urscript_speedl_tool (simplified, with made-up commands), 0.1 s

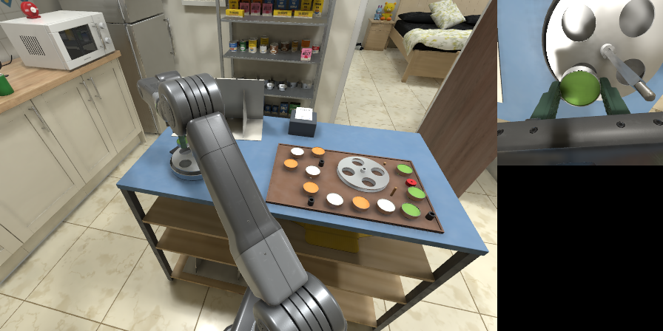R -252 523 742, 0 100 0, 22 0 -98, 52. Base. Camera 616, 0 66 75, 100 0 0

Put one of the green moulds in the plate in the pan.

speedl(in_tool([-0.004, 0.004, 0.024, 0.00, 0.00, 0.00]), a=5)
rq_move(157)
set_base([0.000, 0.000, 0.00])
